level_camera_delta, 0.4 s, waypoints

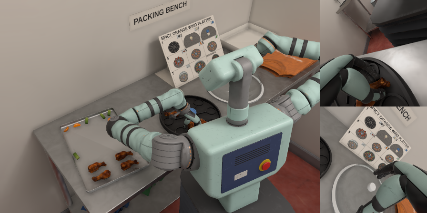R 388 782 1159, 0 100 0, -42 0 91, 81, tips 13 -10 103, 18 89 104, 3 90 105. L 134 1002 966, -9 100 0, -99 -9 13, 22, tips 12 -22 104, 18 -56 105, 3 -57 105. Base. Camera 1024, -1 66 75, 100 1 0

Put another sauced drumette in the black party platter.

R500500500500500500500 L500482500500499500501t500499500i500500500m500497501
